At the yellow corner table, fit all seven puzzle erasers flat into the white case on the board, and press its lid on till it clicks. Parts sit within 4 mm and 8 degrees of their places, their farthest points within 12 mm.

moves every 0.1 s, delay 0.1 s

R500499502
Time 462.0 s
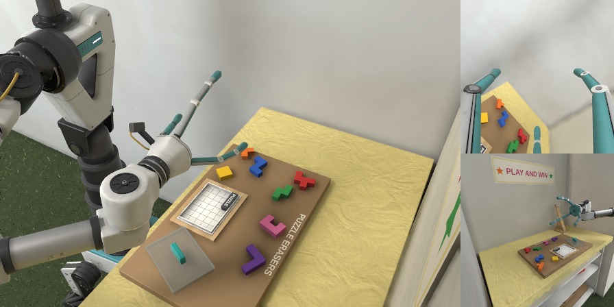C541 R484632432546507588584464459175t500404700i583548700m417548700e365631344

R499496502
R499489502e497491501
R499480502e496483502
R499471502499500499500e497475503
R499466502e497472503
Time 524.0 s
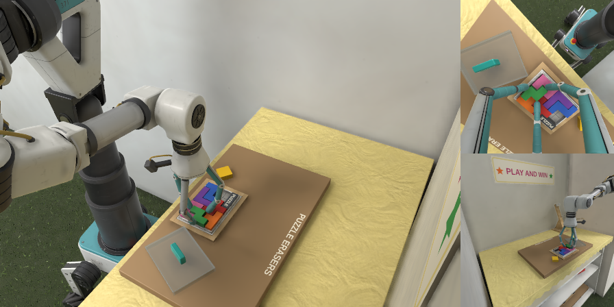C541 R472689413500600500529500596042t500471700i523513699m477513699e411591349

Rm495503501
Ri505503501m495503501
Rt500498500i505503501m494504501
R500497502t500496500i507504501m492505501
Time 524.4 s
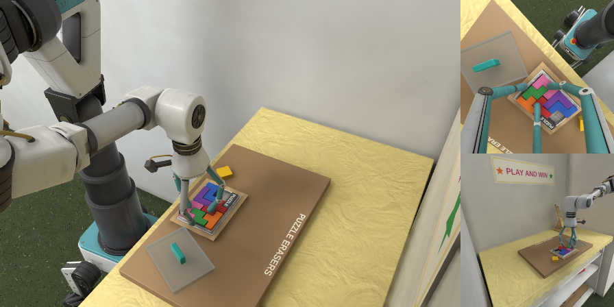C541 R472689413500600500529500596049t500469700i527516699m473515699e411591349

R501494505i507504501m493505501
R504493513500498500500m494504501
R507493523500495500500i499500500m501499500
R512494536500490500500i497498500m503498500
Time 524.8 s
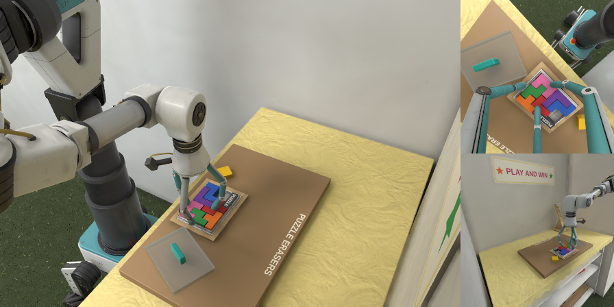C541 R472687415500600500528500596063t500465700i534520700m465520700e414590351

R516495546500487500500m504497499e540497521
R519497553500485500500
R519499555500485499500
R519502556500484499500
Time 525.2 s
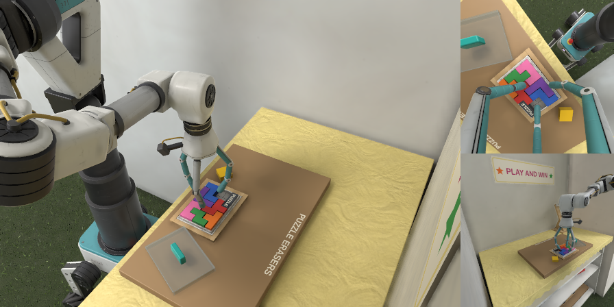C541 R478686430499600500513500599058t500465700i531518700m469518699e430590359

R518505554500485499500
R515506547500487500500
R512505536500490500500
R507503521
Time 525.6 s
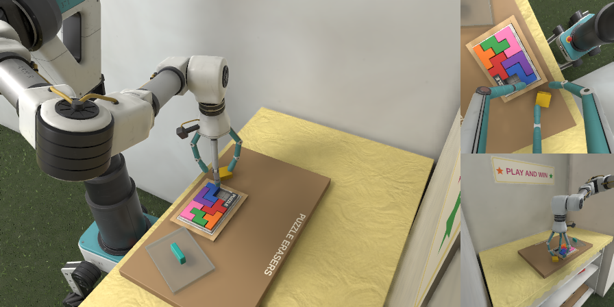C541 R484688445500600500497500600058t500465700i531518700m469517699e442592369

R502501510
hold
R499499501
hold
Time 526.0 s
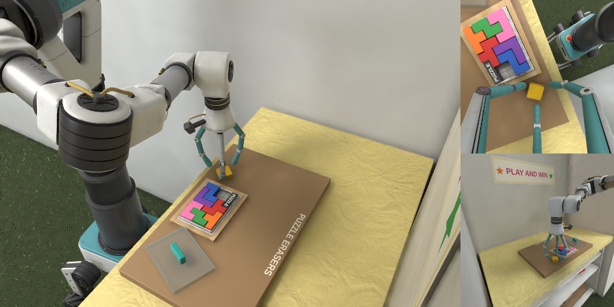C541 R486689451500600500492500600058t500465700i531518700m469517699e445593372

R500500501500499500500t500503500i497498499m502499500
R500505501t500505500i495497499m504498500
R500510500t500505500i495497500m504498500
R500509500t500505500i496498500m504498500
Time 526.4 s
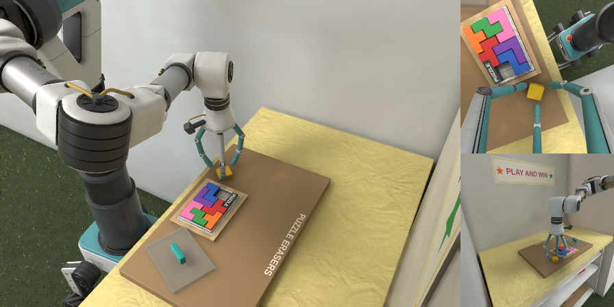C541 R486690451500600500491500600050t500469700i527516699m472516699e445594372

Rt500505500i496498500m504498500
Rt500505500i496498500m504498500
Rt500505500i496498500m504498500
Rt500501500i496498500m500499500
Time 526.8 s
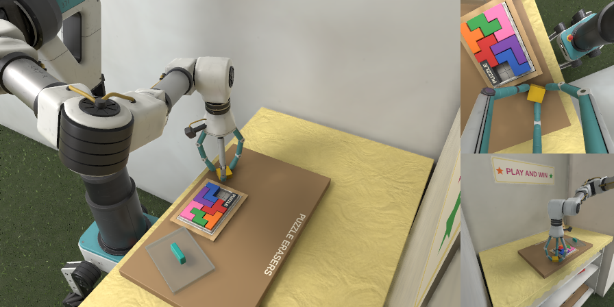C541 R487692450500600500491500600040t500475700i523513700m476514699e445595372

Rt500503499i496498499m504498499
Rt500505498i494496498m507496498
Ri496497498m506497498
Rt500504499
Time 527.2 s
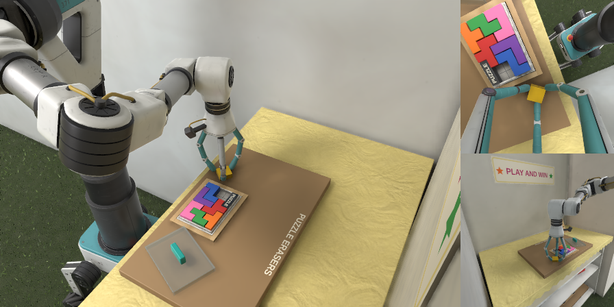C541 R486692450500600500491500600038t500476699i522513699m476514699e445595372

Ri495497499
Rt500503500m505497499
hold
hold
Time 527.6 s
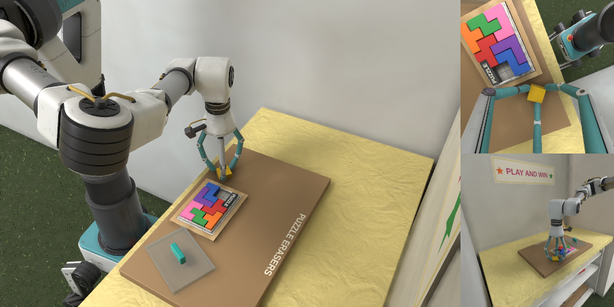C541 R487692450500600500491500600038t500476699i522513699m477514699e445595372

hold
R499495502e499495498
R499489501e499491498
R500483500e499488498
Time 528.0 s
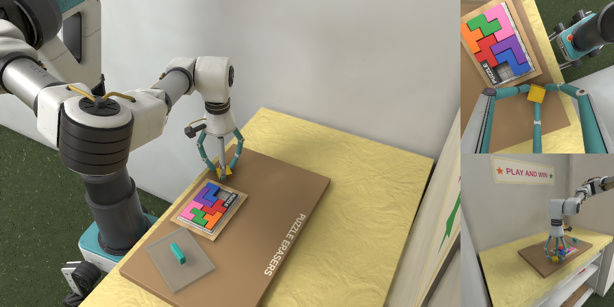C541 R486691450500600500491500600038t500476700i522513699m477514699e445594372

R500481498500501500500e497488496
R500485492500508500500
R499490486500518500500
R499495476500530500500t500504499m506497499
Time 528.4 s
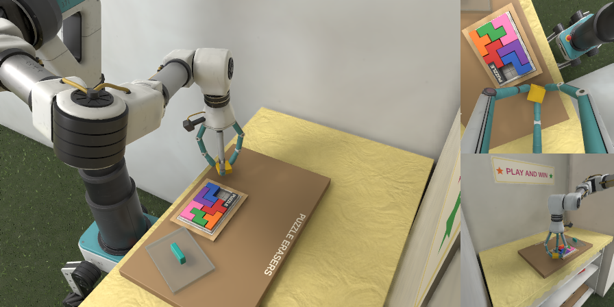C541 R487685448500600500500500600038t500476700i522513699m477514699e443591370

R499497470500540500500i494498499
R499499464500546500500
R499501464500547500500i494497498e474504479
R499502469500541500500e478502483
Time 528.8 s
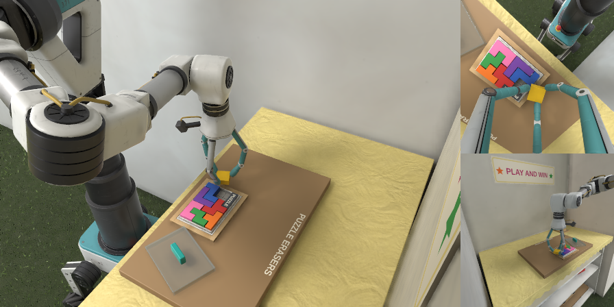C541 R486685436500600501548499588038t500476699i522513700m476514699e435592363

R499503477499532500500
R500502487499519500500
R500500496499509500500
R500499500
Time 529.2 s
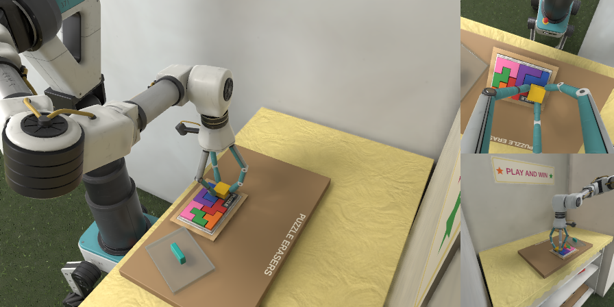C541 R486686430500600500571500570038t500476699i522513699m476514699e431593360

hold
hold
R499500502500499500500
R499500502500498500500t500503499i496498499m505498499
R499501502
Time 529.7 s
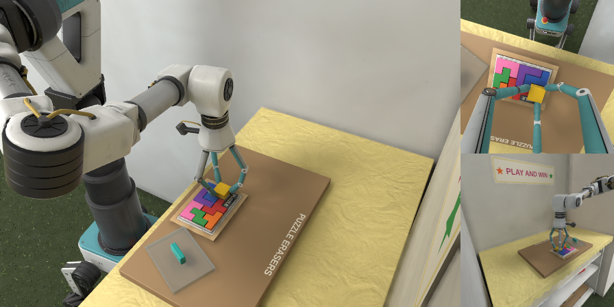C541 R486686430500600500571500570038t500476699i522513699m476514699e431593360

R499501501t500502499
R500502501500499500500
R500503501i496498499
R500504501t500502500
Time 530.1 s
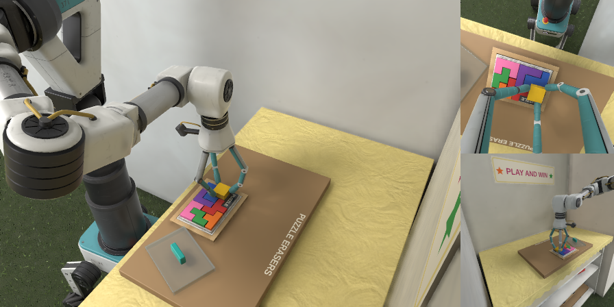C541 R486687430500600500570500571039t500476699i522513699m476514699e431593360

R499504501
Ri497498499
hold
hold
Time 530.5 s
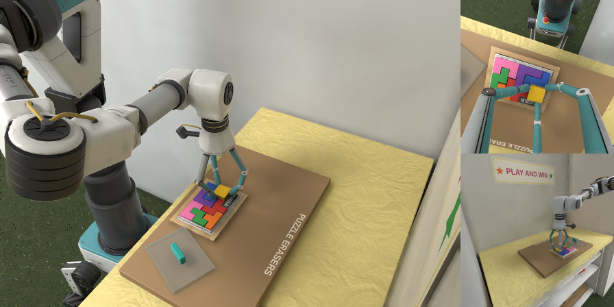C541 R486689430500600500570500572039t500476699i522513699m477514699e431594360

R500500501i497499499m503499499
Rt500501500i499500500m501500500
Rt500499500i501500500m499500500
Rt500498500i501501500m499500500
Rt500497500i502501500m498501500
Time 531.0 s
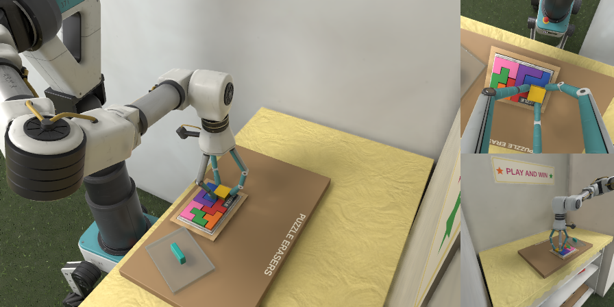C541 R486689430500600500570500572041t500475699i523513699m475514700e431594360

R499500501t500497500i502502500m498501500
Rt500495500i504503500m497502500
Rt500495500m499501500
Rt500495500i502501500
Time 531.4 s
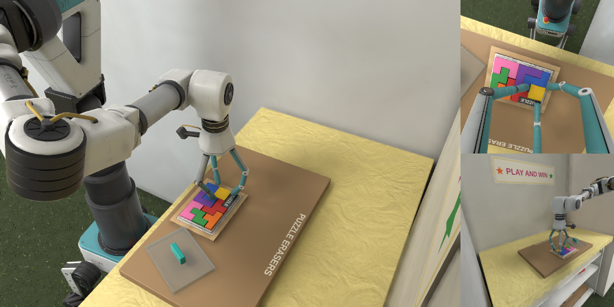C541 R486689430500600500570500572049t500471699i527516699m473516700e431594360

hold
Rt500498501
hold
Rm501499500
R499496501t500501500
R499490501t500503500i496498500m504497499
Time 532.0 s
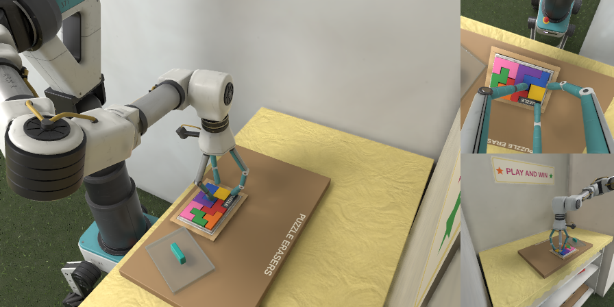C541 R486689430500600500570500572050t500469700i527516699m473516700e431594360

R498487497500501500500t500503499m504497499
R495488491t500503499i496497499m504498499
R491491482500503500500t500501500i499499500m500500501
R486493474500504500500t500502500i498498500m502499500
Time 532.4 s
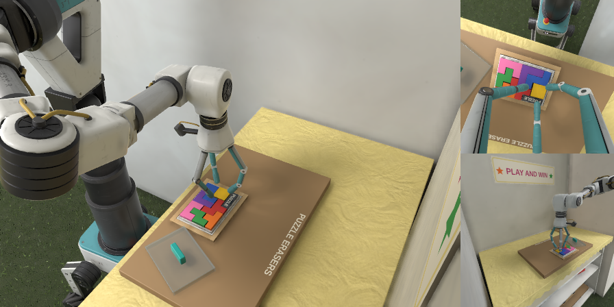C541 R484685427500600500571500571041t500472699i523513699m477513699e428592358

R482493464500505500500t500499501i501501501m499501501
R478492456500506500500t500500501i501500501
R477493450500507500500e447492474
R475494449500507500500e446492477
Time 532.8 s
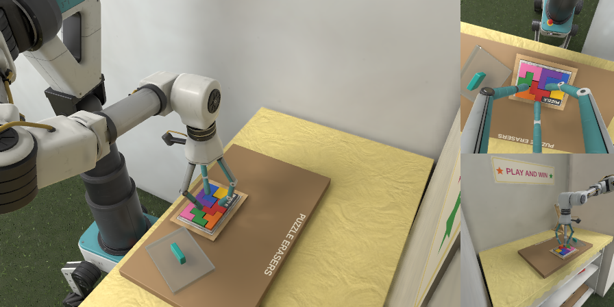C541 R477683413500600500576500565042t500472700i524514700m477514700e413590350

R475496449500507500500e445493480
R475497450499507500500
R478499453499507500500
R480500459499506500500
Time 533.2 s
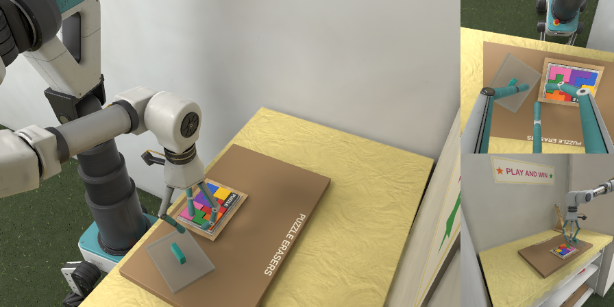C541 R469682395501600500581499559042t500473700i524513700m477514700e395589345

R484501468
R488501476500503501500
R492500485
hold
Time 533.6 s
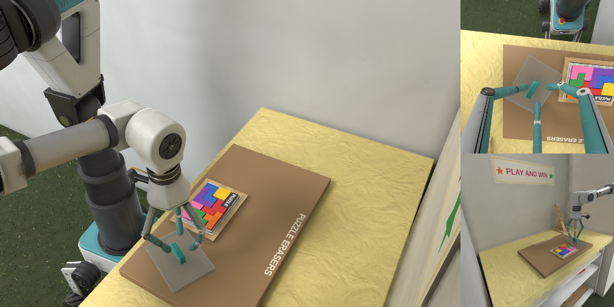C541 R464683385500600501583500555042t500473700i524513700m477514700e385589343

R499499499499501500500
hold
hold
R500508502t500502500i498499500m502499500
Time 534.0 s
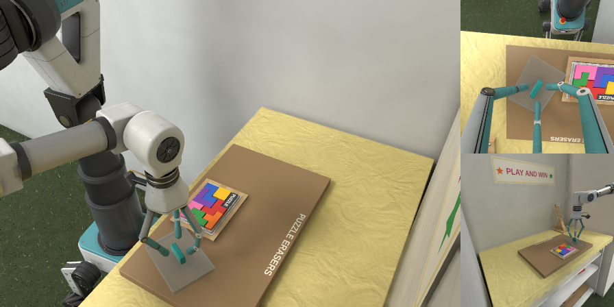C541 R463683385500600500584500555042t500473700i524513700m477514700e385589343

R501516502t500508500i493497500m506496500
R501519502t500513500i489494500m511493500
R501515501t500502499i498499499m502498499
R500508501t500506498i492495498m508495498
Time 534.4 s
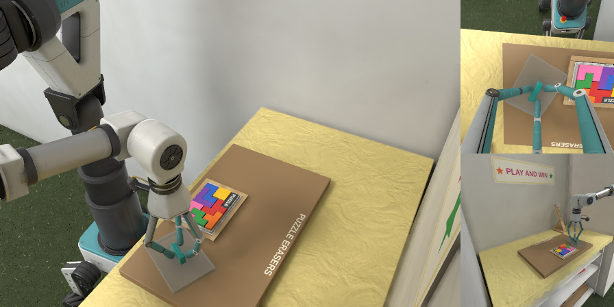C541 R464688385500600500584500555022t500483700i516509700m485509700e386591343

Rt500511496i487492495m513492495
Rt500516496i483490494m518490494
Ri487492495m514492495
hold
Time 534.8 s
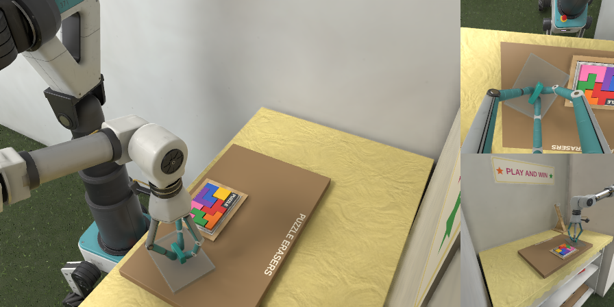C541 R464690385500600500584500555013t500486698i511507698m490508698e387592343

Rm511490495
Ri489491495
hold
hold
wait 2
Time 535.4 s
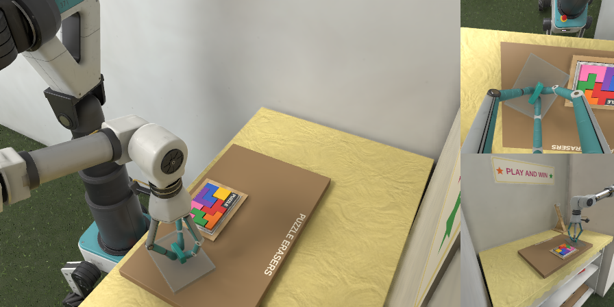C541 R464689385500600500584500555013t500486698i510507698m490507698e387592343

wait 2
R499494501i490490496m510489496
R499488502e496493499
R500481503e497489499
R501478505500501500500e500490500
R504482512500508500500
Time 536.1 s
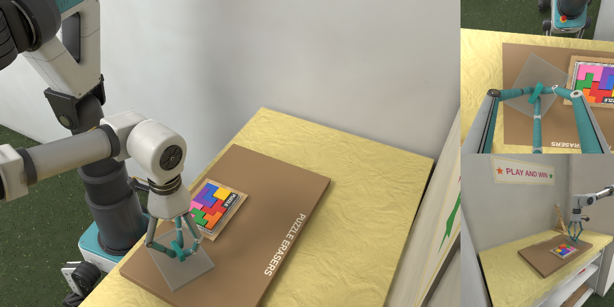C541 R464686385500600500584500554013t500485699i510507698m489506699e386589343

R507488521500517500500
R513493533500529500500
R517495544500538500500
R520497550500544500500e544505511
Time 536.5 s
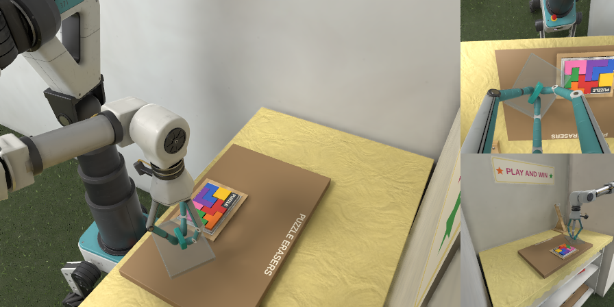C541 R467682392500600500594500534013t500485699i510507698m489506699e394589344

R520498552500547500500e545506513
R520501552501548500500e547507517
R519504551501547500500
R517505543501540500500i491490496m510489495
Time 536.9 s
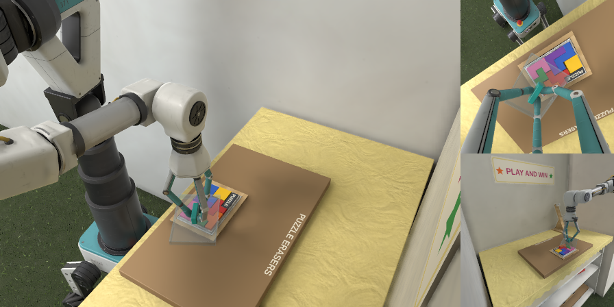C541 R475682409500600500598500480013t500485699i510507698m489506699e412591350

R512505534500531499500
R507503520500519499500
hold
hold
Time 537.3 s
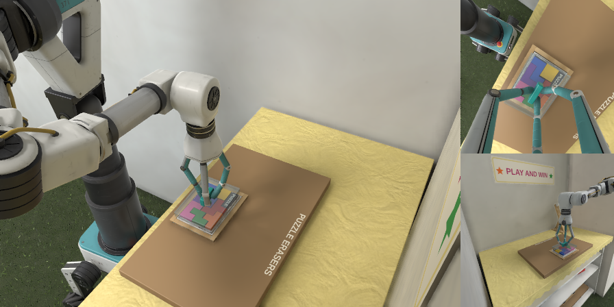C541 R479684420500600500585500448014t500485699i510506698m489506699e419594353

hold
hold
R500499502500499501500
R500500501500498503500i492490496
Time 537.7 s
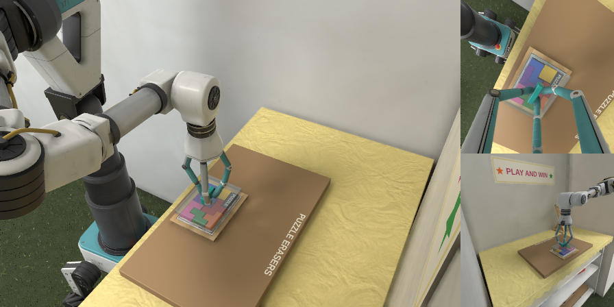C541 R479684420500600500585500447014t500485699i510506698m489506699e419594353

R501502501
R500504501
R500506502
R499505501
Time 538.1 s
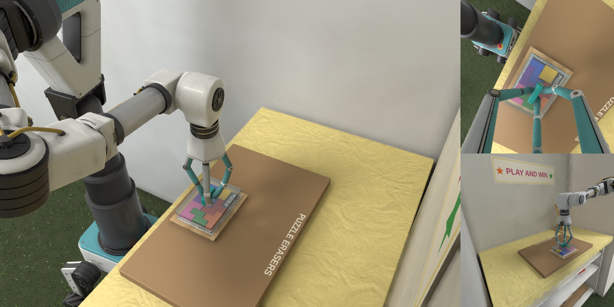C541 R479685420498600500586502449014t500485699i511506698m489506699e421595354

R500504501
R499503501
R499503501
R499503501
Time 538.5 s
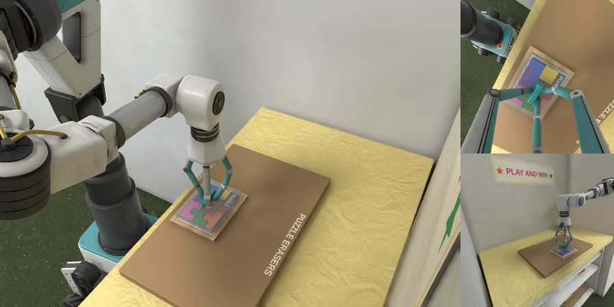C541 R479687420498600500586502449014t500485699i511506698m489506699e421596354

Ri493490496m509489495
hold
hold
R499504502
R499508502
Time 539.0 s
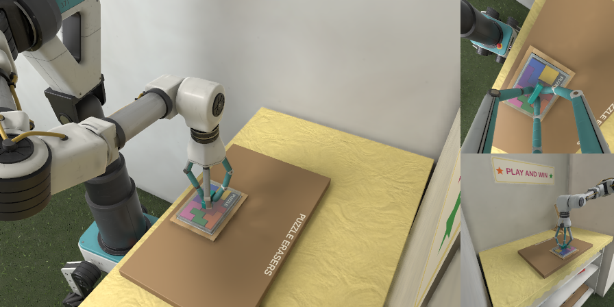C541 R479687420498600500586502449014t500485699i511506698m489506698e421596354

R499511501
R499514501
R499516501i488494496m512494496
R499517501
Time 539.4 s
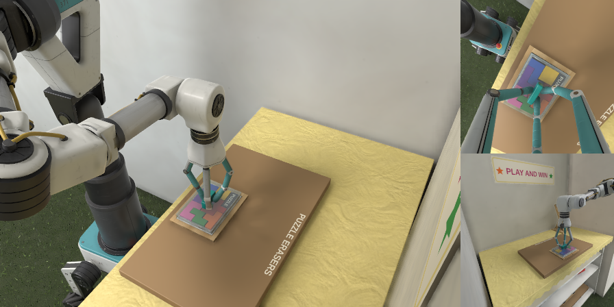C541 R480688420498600500586502449013t500485698i510506697m489505698e421597354

R499517501
R499518501
hold
hold
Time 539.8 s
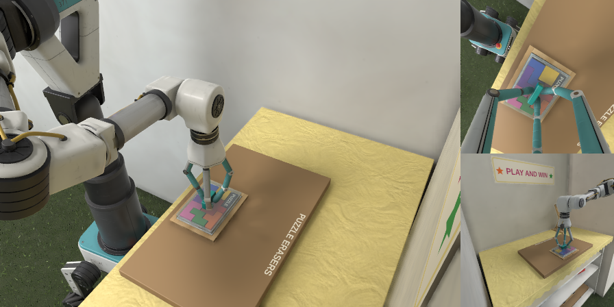C541 R480688420498600500586502449013t500485698i510506697m489506697e421597354

R499511501e499502500
R499505501
R499501501
R499497501
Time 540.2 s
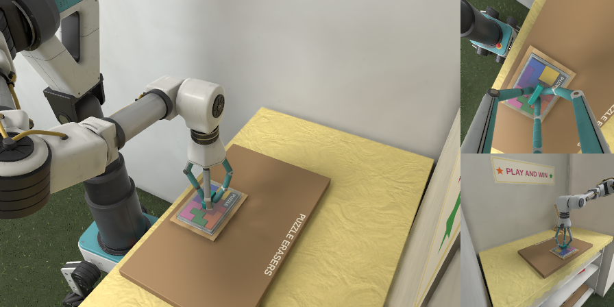C541 R479688420497600500586502449012t500486698i509507697m490507698e421596354

R499495501
R499494501
hold
Ri489491495m512491495
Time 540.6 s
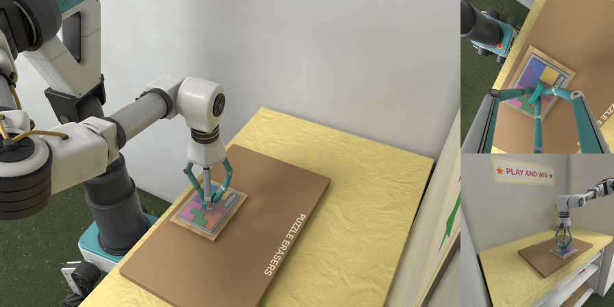C541 R479687420497600500586502449013t500486698i509508698m490508698e421596354

hold
hold
hold
R500500501
R500502501
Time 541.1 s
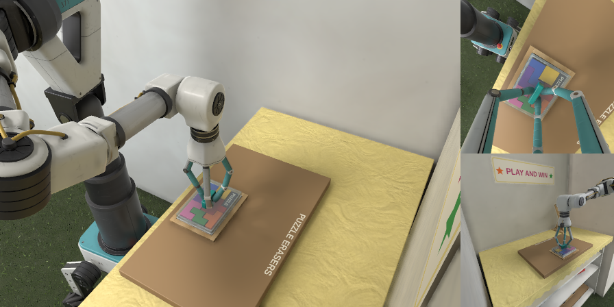C541 R479687420498600500586502449012t500486699i509507698m490507698e421596354

hold
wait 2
Rt500506499i495495498m506495498
R500497501t500499500i499500500m501500500
R499494501i501500500m499500500
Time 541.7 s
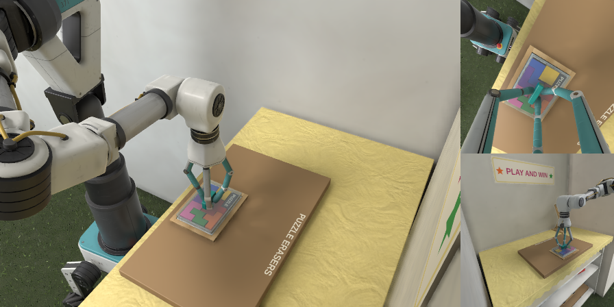C541 R480688420498600500586502449013t500485699i509507698m490507699e421596354

R499489502t500499500i501501500m499501500
R499481502t500499500i502501500m498501500
R499474502t500498500i503501500m497501500
R500469501t500491500i509504500m491504500
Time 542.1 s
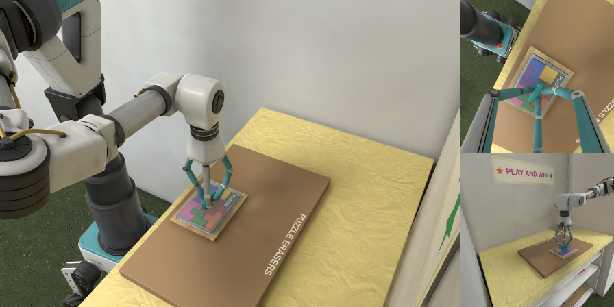C541 R479684420498600500586502449018t500483699i511509699m488509699e420593354

R499465501t500486500i514506500m486507500e498479498
R500454501t500483500i517508500m483509500
R500444502t500483500i517509500m483509500
R499445502t500486500i514508500m487507500
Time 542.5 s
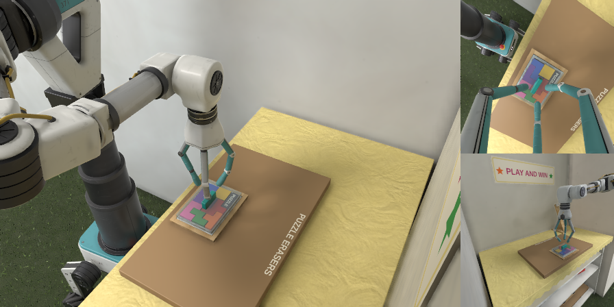C541 R480671420498600500586502448054t500466699i528516699m472517699e420585353

R499455502i509505501
R499473501
hold
hold
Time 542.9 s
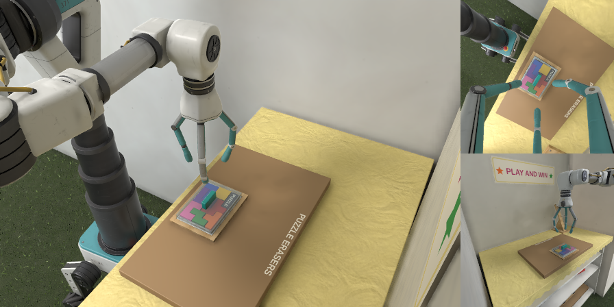C541 R480657420498600500586502448077t500455699i539523700m462522699e419579353

Rm499500501
hold
hold
hold
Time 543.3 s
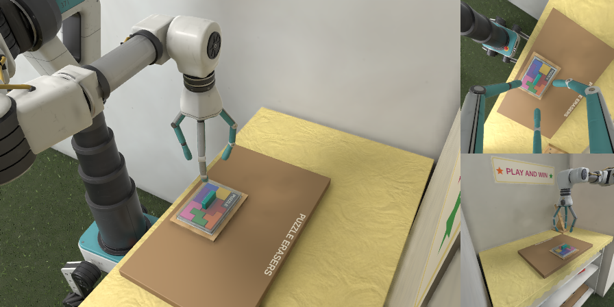C541 R479656420498600500586502449078t500455699i540523700m461523700e419579353

hold
hold
hold
hold
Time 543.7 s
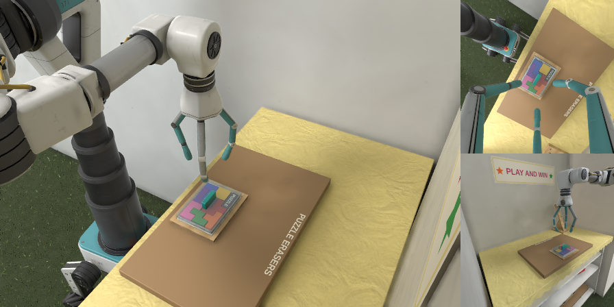C541 R479656420498600500586502448078t500455699i540523700m461523700e419579353

done
